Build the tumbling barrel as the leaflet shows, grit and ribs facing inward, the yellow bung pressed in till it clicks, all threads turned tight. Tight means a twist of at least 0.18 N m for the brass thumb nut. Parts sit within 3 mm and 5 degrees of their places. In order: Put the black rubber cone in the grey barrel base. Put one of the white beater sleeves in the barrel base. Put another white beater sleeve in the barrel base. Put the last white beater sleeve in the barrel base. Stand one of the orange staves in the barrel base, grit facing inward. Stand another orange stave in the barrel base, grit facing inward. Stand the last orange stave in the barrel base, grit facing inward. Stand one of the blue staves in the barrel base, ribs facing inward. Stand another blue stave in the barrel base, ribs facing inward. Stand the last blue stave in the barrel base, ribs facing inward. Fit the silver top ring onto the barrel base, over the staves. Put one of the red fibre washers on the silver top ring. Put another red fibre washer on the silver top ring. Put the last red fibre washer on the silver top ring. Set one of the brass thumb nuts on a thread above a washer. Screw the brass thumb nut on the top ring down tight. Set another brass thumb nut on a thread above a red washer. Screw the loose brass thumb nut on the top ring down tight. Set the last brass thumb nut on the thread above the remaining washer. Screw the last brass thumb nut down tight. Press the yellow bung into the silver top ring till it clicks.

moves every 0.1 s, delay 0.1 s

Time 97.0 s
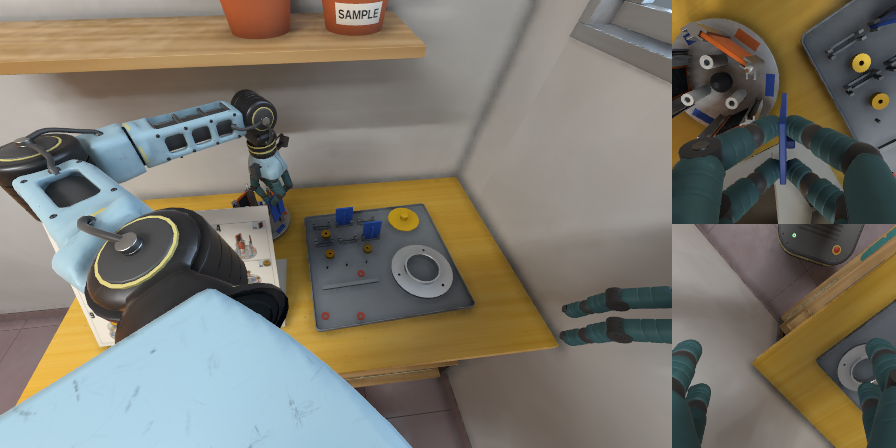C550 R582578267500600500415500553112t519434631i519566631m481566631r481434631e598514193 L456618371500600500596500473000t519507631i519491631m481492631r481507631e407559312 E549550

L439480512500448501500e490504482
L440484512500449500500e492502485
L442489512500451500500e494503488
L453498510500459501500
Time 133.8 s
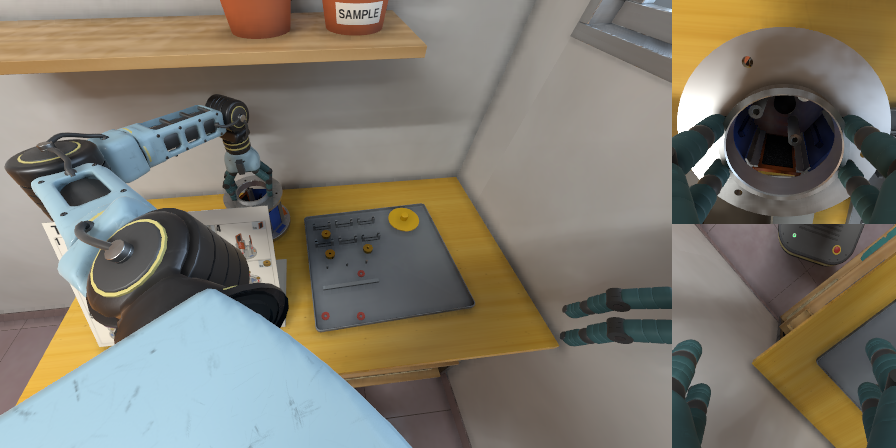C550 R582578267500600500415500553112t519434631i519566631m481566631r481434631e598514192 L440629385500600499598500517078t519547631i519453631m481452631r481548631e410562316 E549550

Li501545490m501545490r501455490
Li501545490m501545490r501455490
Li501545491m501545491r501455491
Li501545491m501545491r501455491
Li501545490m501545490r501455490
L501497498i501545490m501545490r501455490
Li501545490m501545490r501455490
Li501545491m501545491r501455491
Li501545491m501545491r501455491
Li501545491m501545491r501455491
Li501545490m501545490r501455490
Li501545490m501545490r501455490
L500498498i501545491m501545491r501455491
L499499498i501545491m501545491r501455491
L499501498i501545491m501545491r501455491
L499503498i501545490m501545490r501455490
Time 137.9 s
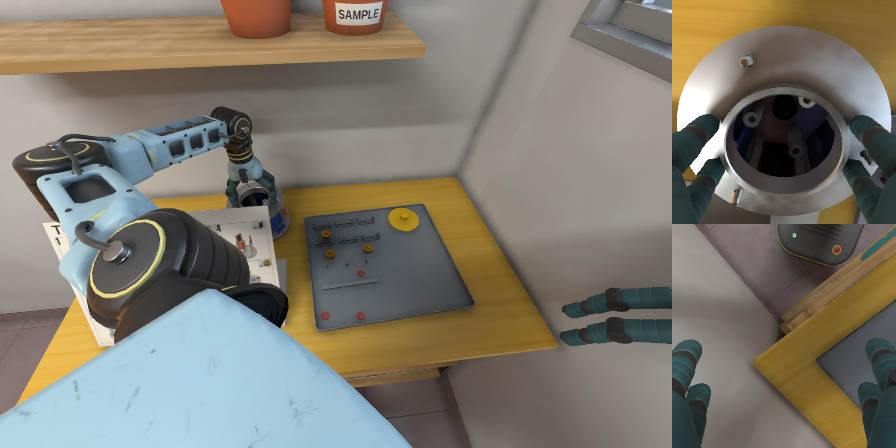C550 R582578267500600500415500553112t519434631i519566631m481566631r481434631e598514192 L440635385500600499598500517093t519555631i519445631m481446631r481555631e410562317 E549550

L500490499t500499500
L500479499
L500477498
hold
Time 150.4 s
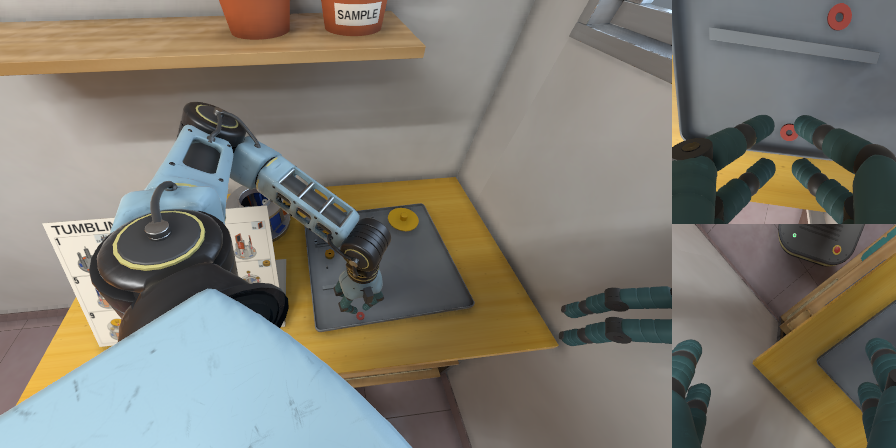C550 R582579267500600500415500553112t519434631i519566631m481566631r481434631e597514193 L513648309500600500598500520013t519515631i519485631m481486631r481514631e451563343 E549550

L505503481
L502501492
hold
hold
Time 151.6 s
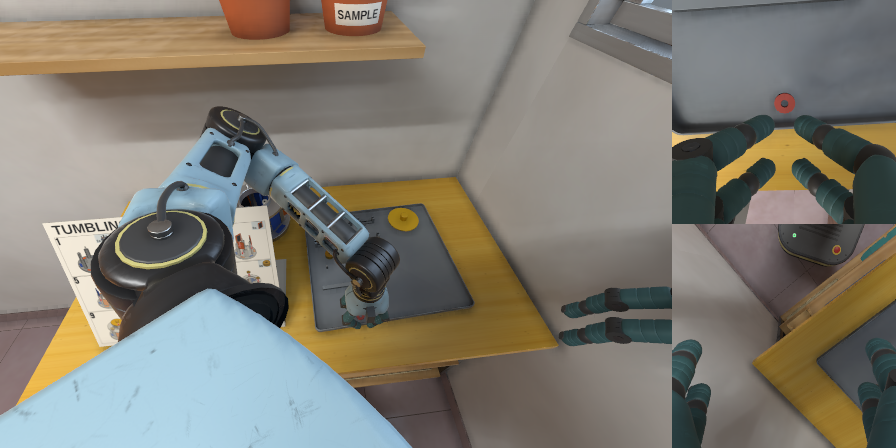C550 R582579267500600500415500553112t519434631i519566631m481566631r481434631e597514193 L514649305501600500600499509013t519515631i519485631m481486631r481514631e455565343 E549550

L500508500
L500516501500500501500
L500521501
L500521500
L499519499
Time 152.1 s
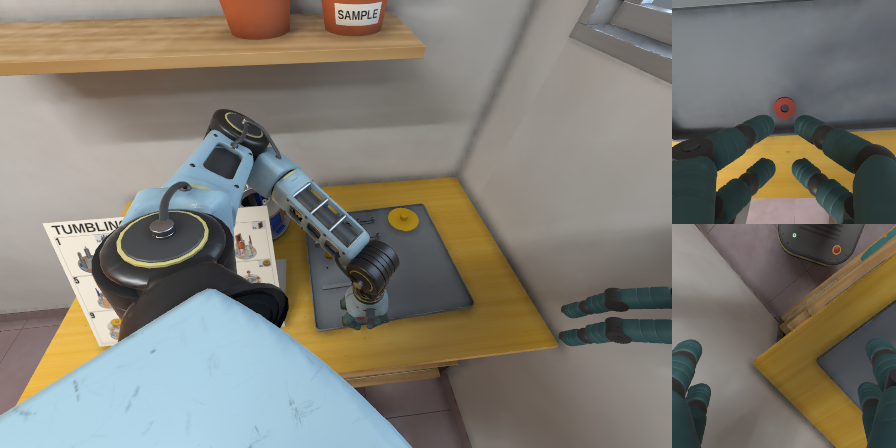C550 R582579267500600500415500553112t519434631i519566631m481566631r481434631e597514193 L515654305500600500600500509013t519515631i519485631m481486631r481514631e457567343 E549550

L499516499
L499511499
hold
hold
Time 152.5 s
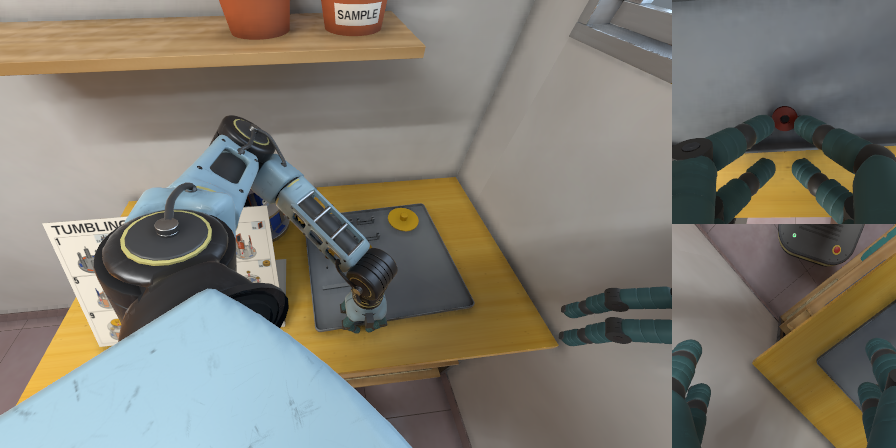C550 R582579267500600500415500553112t519434631i519566631m481566631r481434631e597514193 L514658305500600500600500509013t519515631i519485631m481486631r481514631e458569343 E549550

hold
hold
Lt500496500i500505500m500505500r500495500
hold
Lt500496500i500505500m500505500r500495500
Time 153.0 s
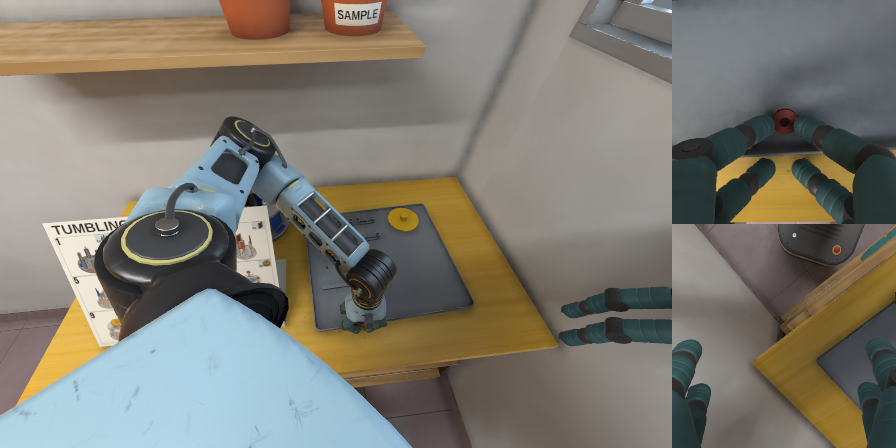C550 R582579267500600500415500553112t519434631i519566631m481566631r481434631e597514193 L514659305500600500600500509010t519513631i519487631m481488631r481512631e458569343 E549550

Lt500496500i500505500m500505500r500495500
Lt500496500i500505500m500505500r500495500
Lt500496500i500505500m500505500r500495500
Lt500498499i500503498m500503498r500497498
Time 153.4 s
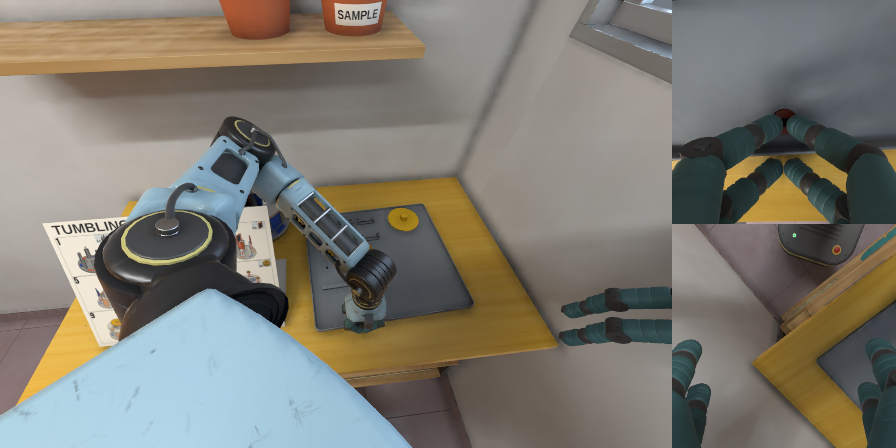C550 R582579267500600500415500553112t519434631i519566631m481566631r481434631e597514193 L514659305500600500600500509002t519509632i519491632m481493632r481507632e458569343 E549550

Lt500495497i500508496m500507496r500493496
L500500499t500494497i500510495m500509495r500491495
L500495499
L499489500
L495481504500503500500
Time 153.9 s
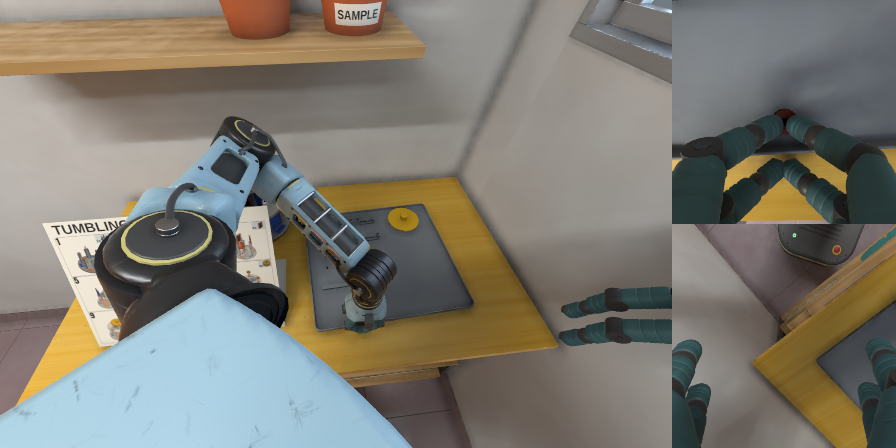C550 R582579267500600500415500553112t519434631i519566631m481566631r481434631e597514193 L515658305500600500600500509002t519509631i519491631m481494630r481506631e458568343 E549550

L489475512500507500500
L478473526500516500500
L468474541500524500500
L459475552500531500500
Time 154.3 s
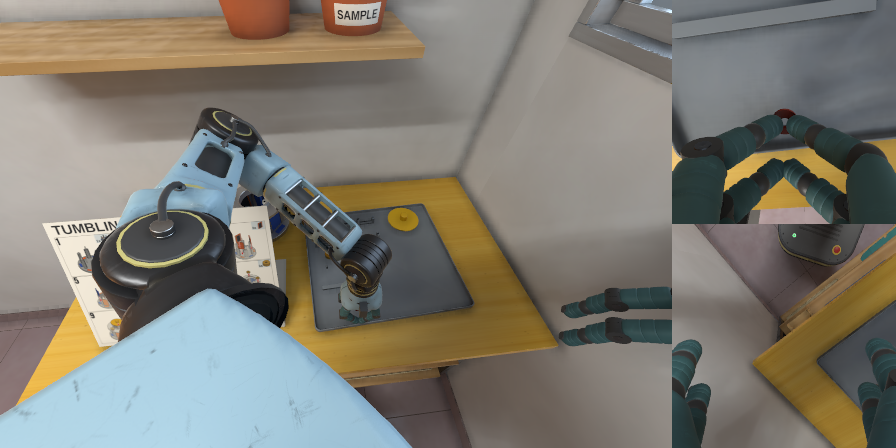C550 R582579267500600500415500553112t519434631i519566631m481566631r481434631e597514193 L509650312500600500600500496002t519509631i519491631m481494630r481506631e447563342 E549550

L454475557500534500500
L453475559500535500500
L453476559500536500500
L453476559500536501500
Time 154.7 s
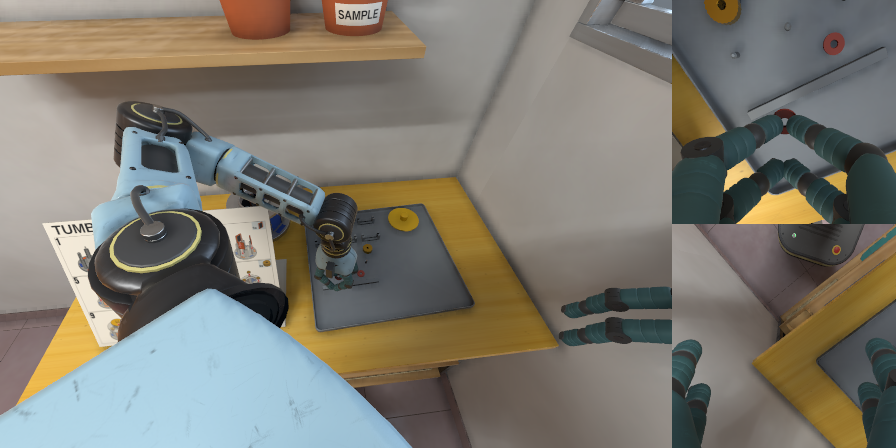C550 R582579267500600500415500553112t519434631i519566631m481566631r481434631e598514193 L496643329501600499592499462002t519509631i519491631m481494630r481506631e426557333 E549550

L452477560501537501500e459497464
L452477560501537500500
L452478560501537500500
L452479560500536500500
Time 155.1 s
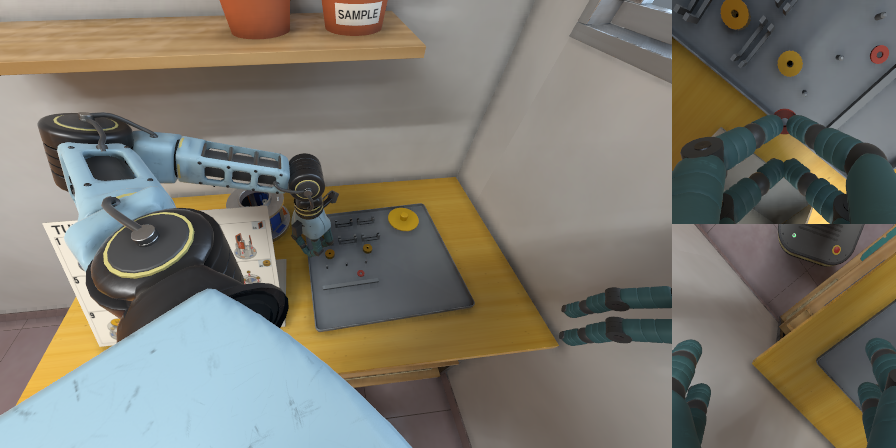C550 R582578267500600500415500553112t519434631i519566631m481566631r481434631e598514193 L481636348500600500571499430002t519509631i519491631m481494630r481506631e414556322 E549550

L451479561501536501500
L451480561501536501500e494501492
L452482561501537501500e498503497
L453485560501536500500
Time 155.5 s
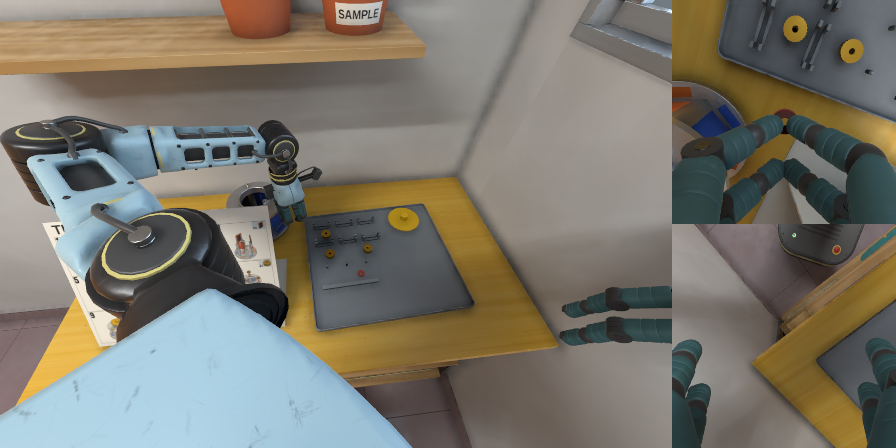C550 R582578267500600500415500553112t519434631i519566631m481566631r481434631e598514193 L467630367500600499541499409002t519509631i519491631m481494630r481506631e410556318 E549550

L455489557501534500500
L463497547501529501500
L472504535501523501500
L483506521
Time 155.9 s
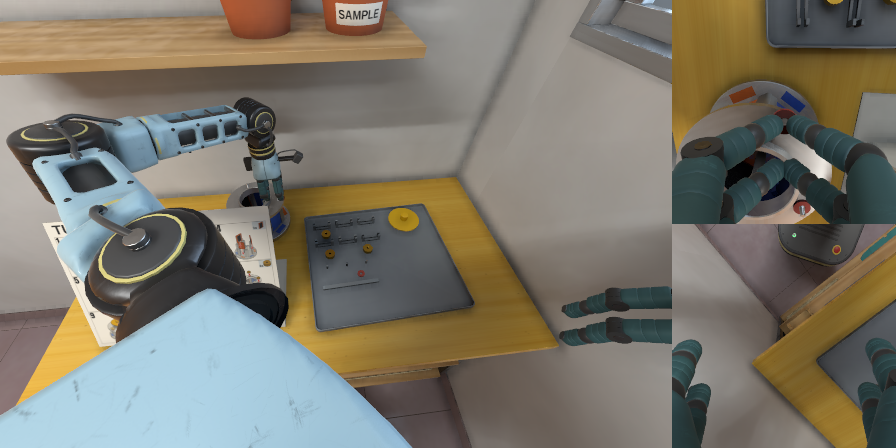C550 R582578267500600500415500553112t519434631i519566631m481566631r481434631e598514192 L454628383500600499510499400002t519509631i519491631m481494630r481506631e413556320 E549550

L492504510501508501500
hold
hold
hold
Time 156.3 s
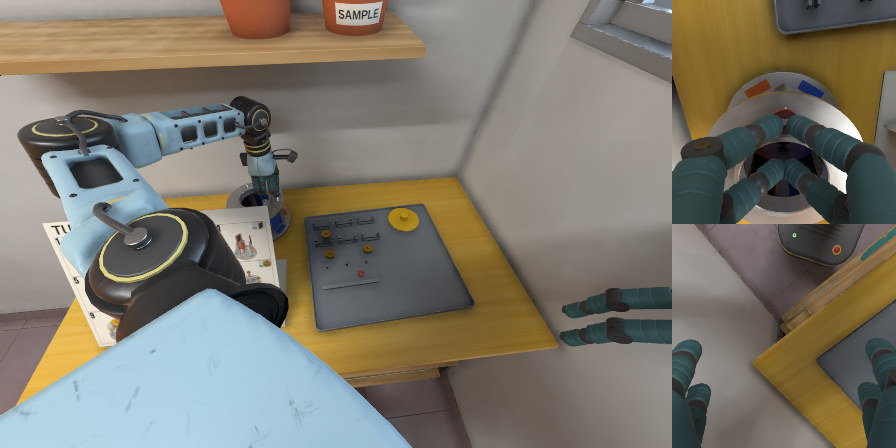C550 R582579267500600500415500553112t519434631i519566631m481566631r481434631e598514192 L452629385500600500503500400002t519509631i519491631m481494630r481506631e413556322 E549550

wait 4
L501499498
hold
hold
L500499498
hold
hold
hold
L500501498
L500503498500501499500
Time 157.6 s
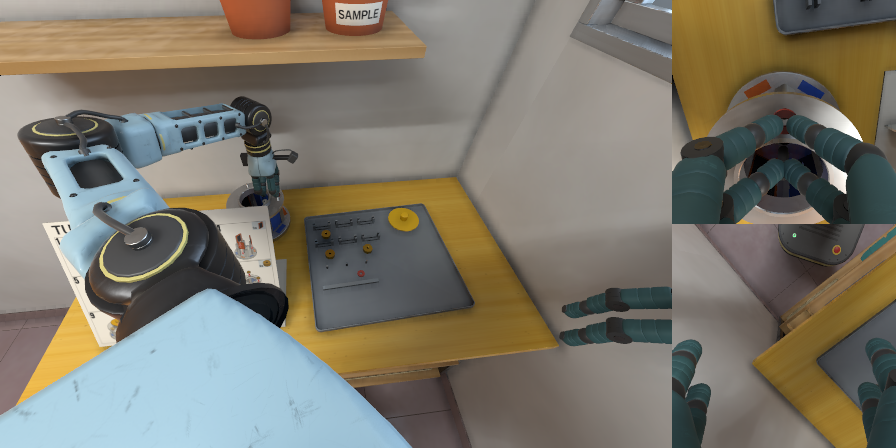C550 R582579267500600500415500553112t519434631i519566631m481566631r481434631e598514192 L452629385499600500503500400002t519509631i519491631m481494630r481506631e413556322 E549550

L500505498
L500506498
L500507499
L500506499
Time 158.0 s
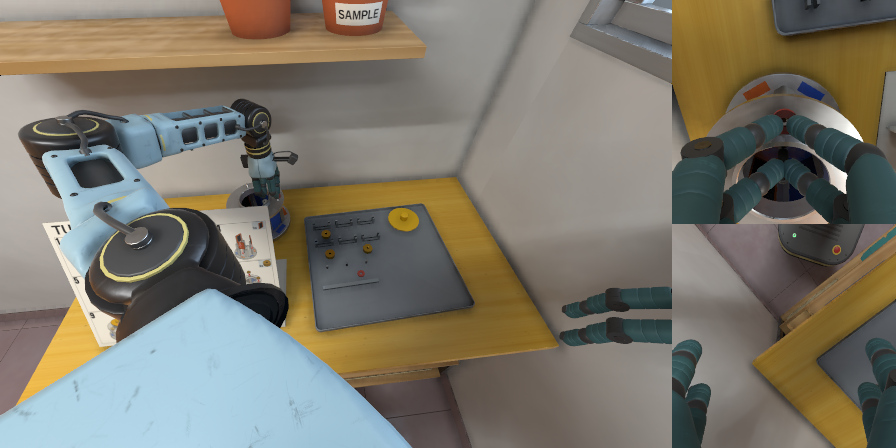C550 R582579267500600500415500553112t519434631i519566631m481566631r481434631e598514192 L453631385500600500502500400002t519509631i519491631m481494630r481506631e414556322 E549550

hold
hold
hold
L500499498
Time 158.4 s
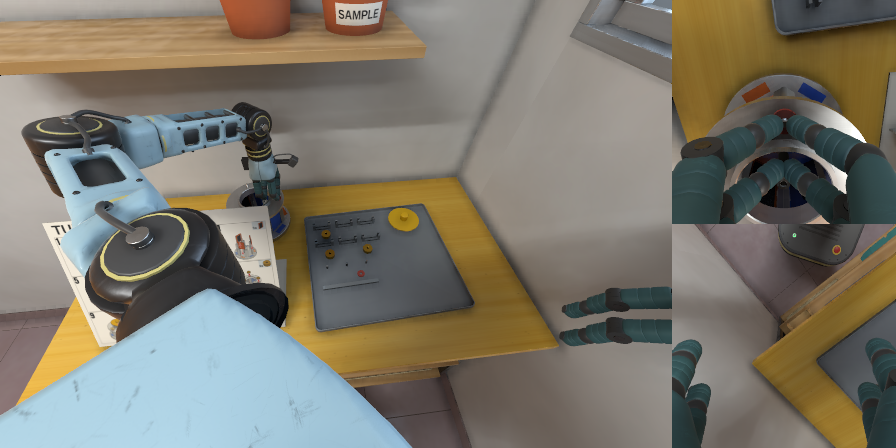C550 R582579267500600500415500553112t519434631i519566631m481566631r481434631e598514192 L453633385500600500502500400002t519509631i519491631m481494630r481506631e414556322 E549550

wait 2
Lt500495498i500509496m500507497r500493497
Lt500499499i500503498m500501499r500499499
Lt500503500i500497499m500494500r500506500
Lt500505500i500494500m500492500r500508500
Li500493501
Li500496501m500496501
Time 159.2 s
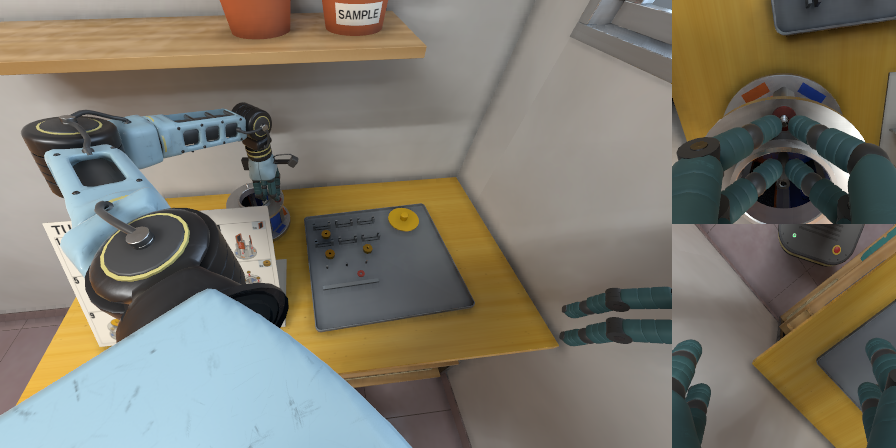C550 R582579267500600500415500553112t519434631i519566631m481566631r481434631e598514192 L453633385500600500502500400008t518513631i519488631m481488630r481511631e414556322 E549550

hold
hold
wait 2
L503488496500497500500
L509480492499492500500
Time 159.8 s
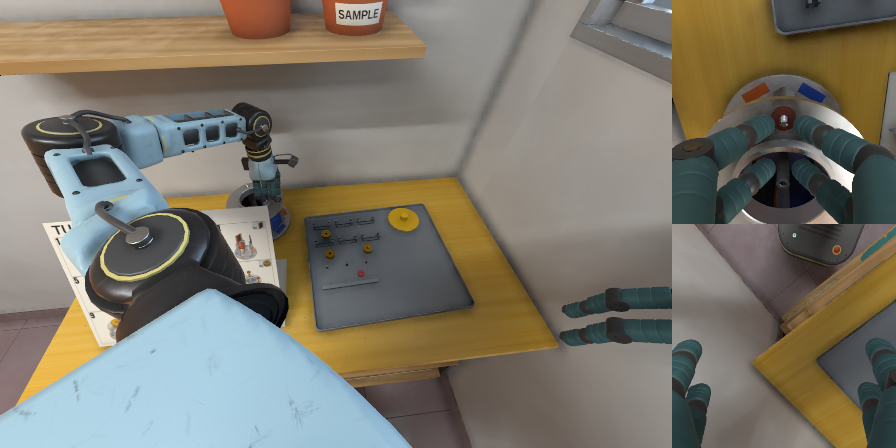C550 R582579267500600500415500553112t519434631i519566631m481566631r481434631e598514192 L453632385500600500502500400013t518514631i519486631m481486631r481514631e414556322 E549550

L524481480497480500500
L541491466495469500500
L554502456493459501500
L561511450491454502500
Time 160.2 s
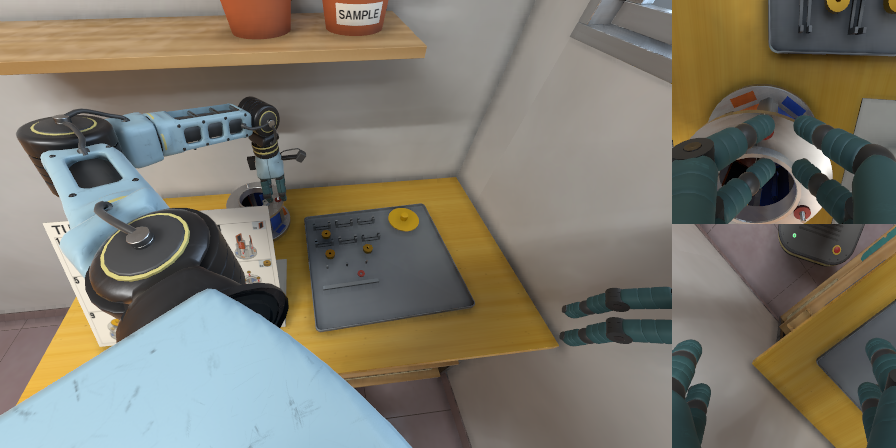C550 R582578267500600500415500553112t519434631i519566631m481566631r481434631e598514193 L463628378501600496528496404013t518514631i519486631m481486631r481514631e414556322 E549550

L564516448491452503500
L564520447490451503500
L564522447490451504500
L564523447490451505500
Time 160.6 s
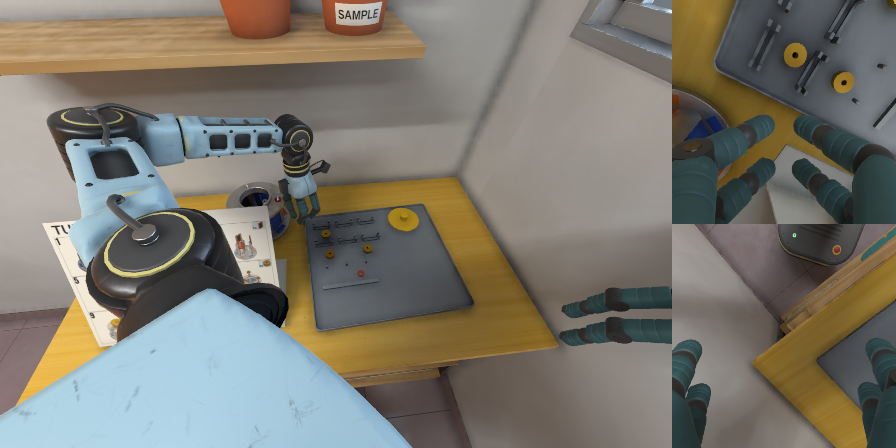C550 R582579267500600500415500553112t519434631i519566631m481566631r481434631e598514192 L482634362501599487571490431013t518514631i519486631m481486631r481514631e420556329 E549550

L564524447490451507500
L564524447490452508500e545505528
L563524448490453508500e550504527
L559523451490455509500e551506523
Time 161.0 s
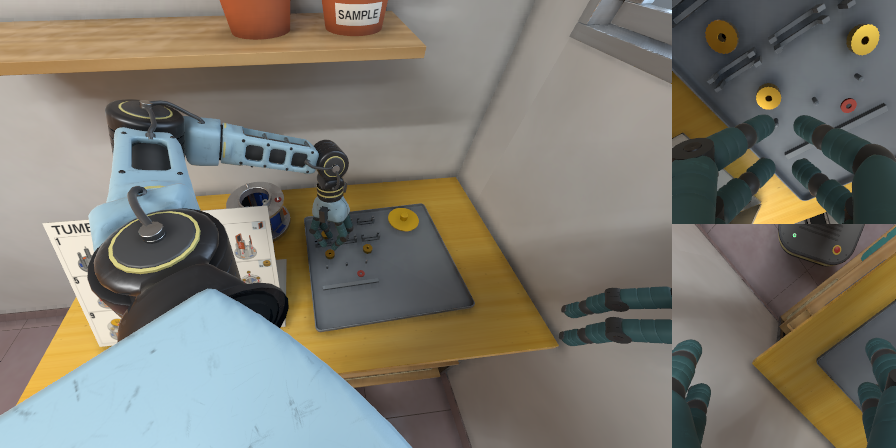C550 R582579267500600500415500553112t519434631i519566631m481566631r481434631e598514193 L501642347502597478596492475013t518514631i519486631m481486631r481514631e433558337 E549550

L550520458492461508500e546507518
L539516467494470507500e538505513
L525510478496481504500e526503508
Le514501504
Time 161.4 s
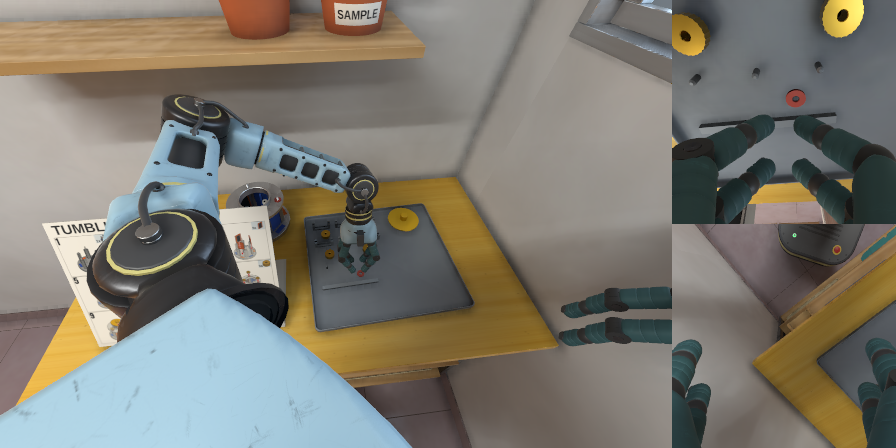C550 R582579267500600500415500553112t519434631i519566631m481566631r481434631e597514192 L515647336503596472599500510013t518514631i519486631m481486631r481514631e445559342 E549550

L505501494499495500500
hold
hold
L500500499500500500500
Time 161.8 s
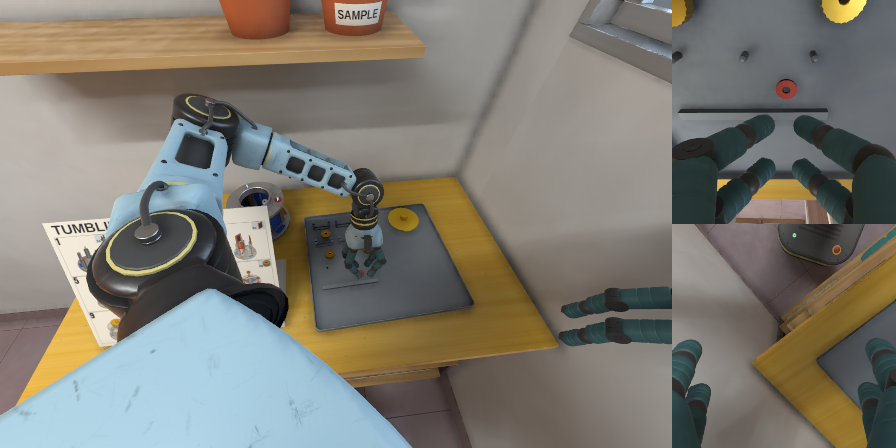C550 R582578267500600500415500553112t519434631i519566631m481566631r481434631e597514192 L516647334504596471599500515013t518514631i519486631m481486631r481514631e447559342 E549550

hold
hold
L500507501
L500514503
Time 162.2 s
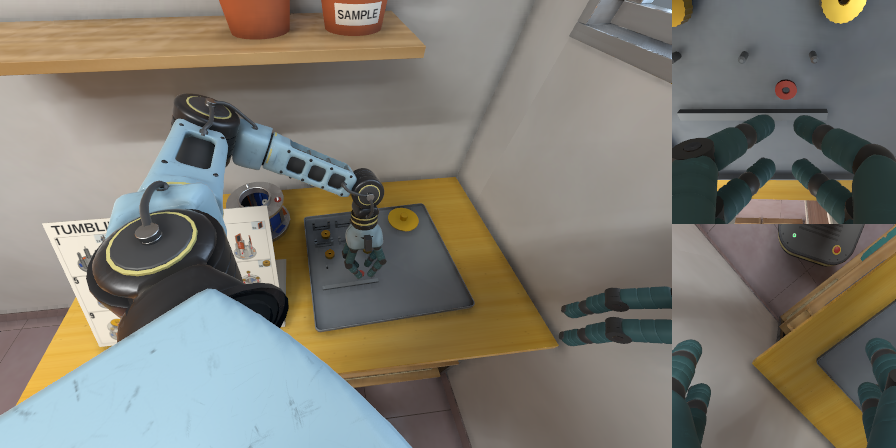C550 R582579267500600500415500553112t519434631i519566631m481566631r481434631e597514192 L516648335504596471599500514013t518514631i519486631m481486631r481514631e447559342 E549550

L500520503
L500521501
L500520500
L500517499
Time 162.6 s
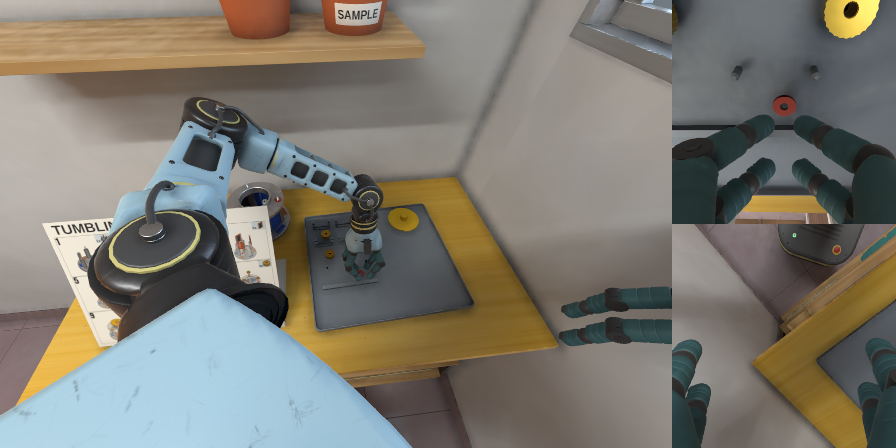C550 R582579267500600500415500553112t519434631i519566631m481566631r481434631e597514192 L516654336504595470599500514013t518514631i519486631m481486631r481514631e450561343 E549550

L500511499
hold
hold
hold
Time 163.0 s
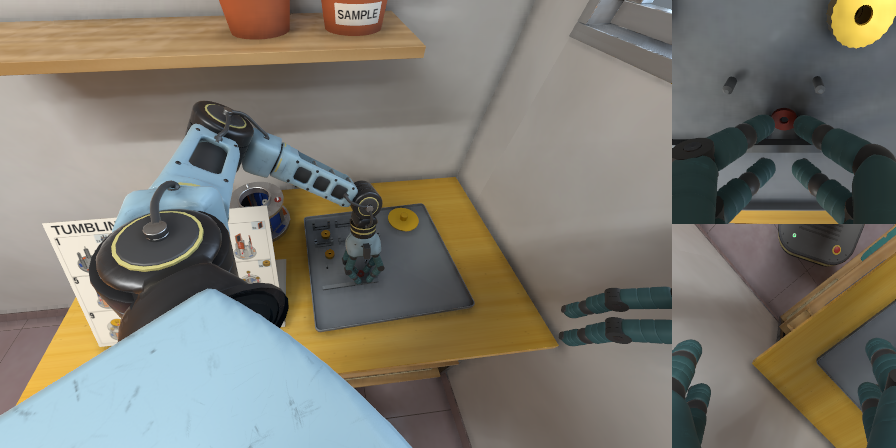C550 R582579267500600500415500553112t519434631i519566631m481566631r481434631e597514192 L516657336504596471599500514013t518514631i519486631m481486631r481514631e451562343 E549550

hold
Lt500495500i500506499m500506499r500496500
hold
Lt500495500i500506500m500505500
Lt500495500i500504500m500504500r500496500
Lt500495500i500504500m500504500r500496500
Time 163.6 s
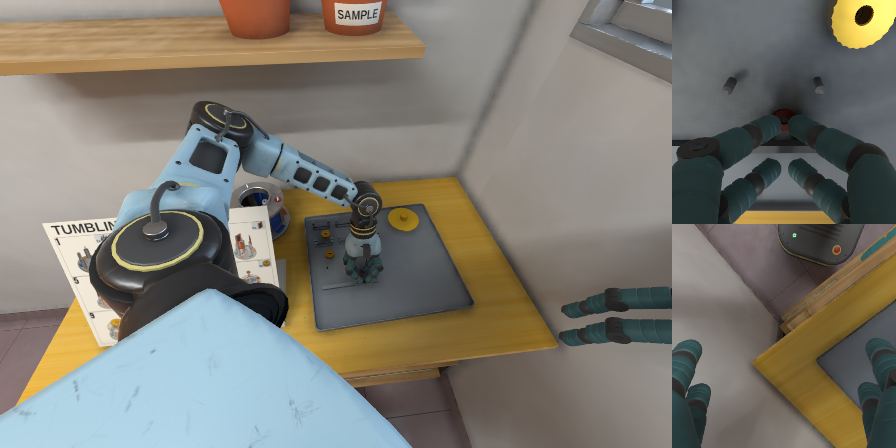C550 R582579267500600500415500553112t519434631i519566631m481566631r481434631e597514192 L516657336504596471599500514002t518509631i519491631m481491631r481511631e451562343 E549550

Lt500501500i500500499m500504500r500496500
Lt500501499i500500499r500496500
Lt500497498i500505498m500502499r500498499
Lt500493498i500509497m500507497r500494497
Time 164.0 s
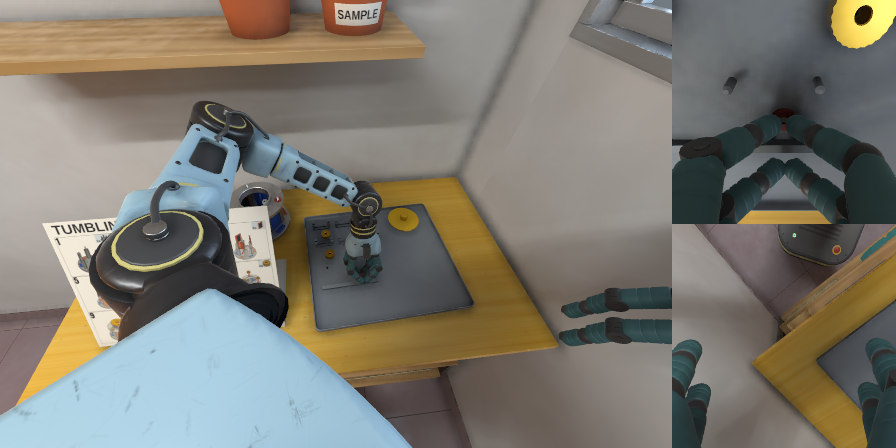C550 R582579267500600500415500553112t519434631i519566631m481566631r481434631e597514192 L516657336504596471599500514002t518509631i519491631m481494631r481508631e451562343 E549550

Lt500491497i500512495m500509495r500491495
L499497499i500512495
L499491499r500492496
L498481500500499500500
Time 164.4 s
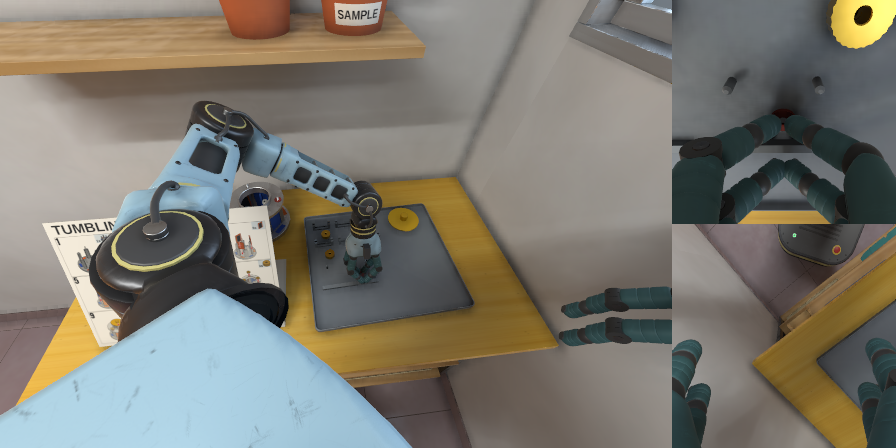C550 R582579267500600500415500553112t519434631i519566631m481566631r481434631e597514192 L516657336504596471599500514002t518508631i519490632m481495630r481506630e450562343 E549550

L495469503500497500500
L484462511500492500500
L469458522500487500500
L454460533500482500500
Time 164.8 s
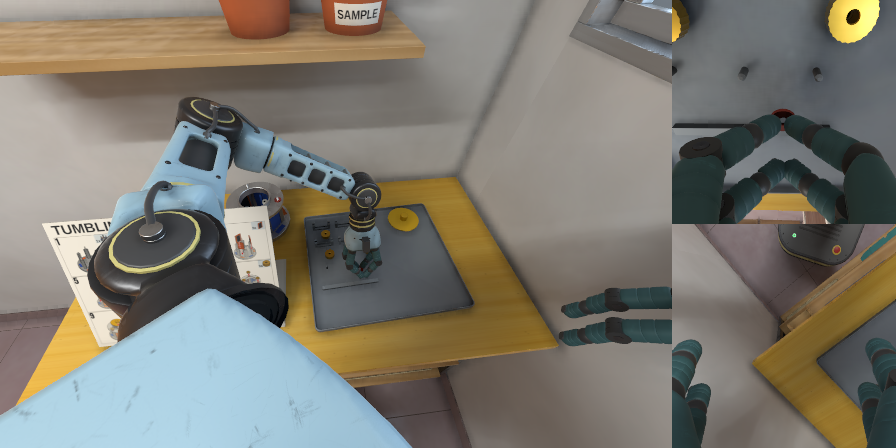C550 R582579267500600500415500553112t519434631i519566631m481566631r481434631e597514192 L514648338506596471598500519002t518508631i519490632m481495630r481506630e442559341 E549550

L443464540500480500500
L438468545500478500500
L435472546500478501500
L434475547500478501500
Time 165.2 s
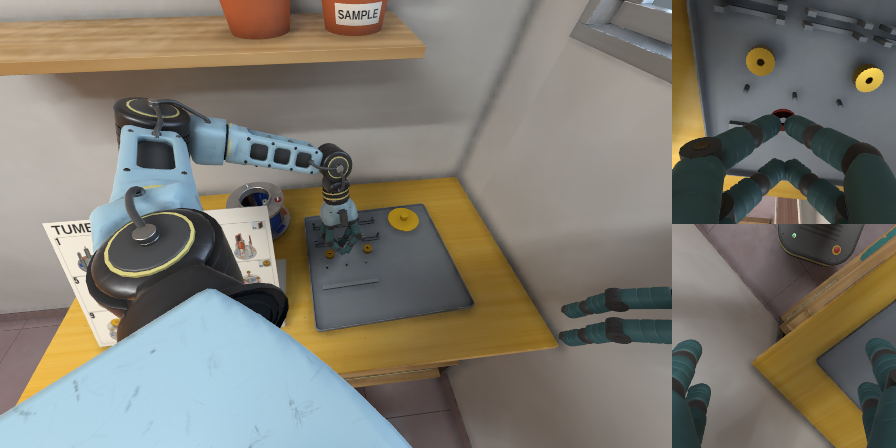C550 R582578267500600500415500553112t519434631i519566631m481566631r481434631e598514192 L498637350512596473592499539002t518508631i519490632m481495630r481506630e426556333 E549550

L434478548500478501500
L433480548500477500500e475500477
L432481549500477500500e480502481
L432483549500477500500e486503486
